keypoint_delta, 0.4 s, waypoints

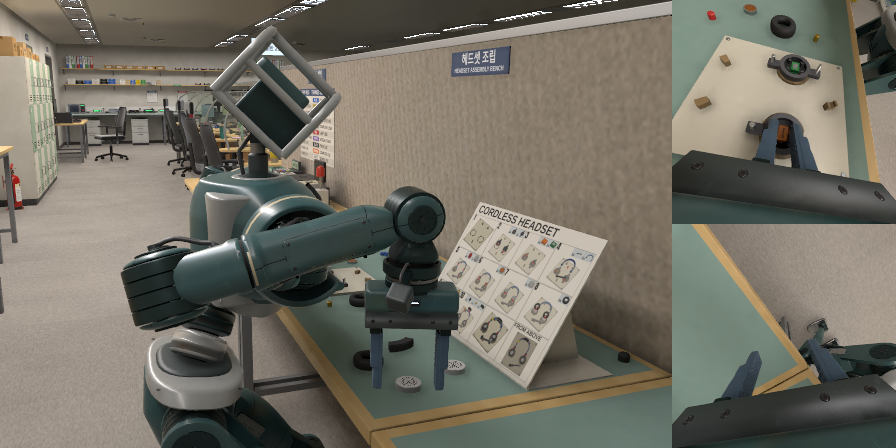R 91 348 718, -1 100 0, -100 -1 4, 66. L -55 486 1703, 23 70 -67, -94 0 -33, 18. Base. Camera 517, 0 21 98, 100 0 0

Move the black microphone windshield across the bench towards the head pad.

R606535555483494546539496556 L500427500 B500500500
